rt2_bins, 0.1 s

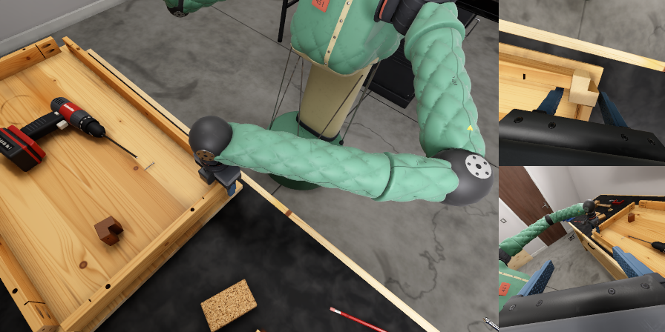R 565 -336 369, 29 89 -36, 91 -38 -18, 110. L 809 131 58, -6 0 -100, 0 100 0, 64. Camera 1017 389 689, -40 -32 -86, -67 74 3

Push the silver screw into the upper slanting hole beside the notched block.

0 128 128 128 128 128 128 0 128 128 132 128 128 128 107
